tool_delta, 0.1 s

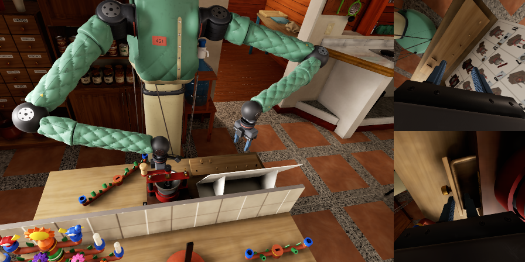R -103 920 716, 0 100 0, 20 0 -98, 24. L 288 764 815, 0 100 0, 59 0 -81, 61. Base. Camera 975, 6 65 76, 100 -9 0

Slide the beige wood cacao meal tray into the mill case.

R501494475500500500500 L500500500 B500500500
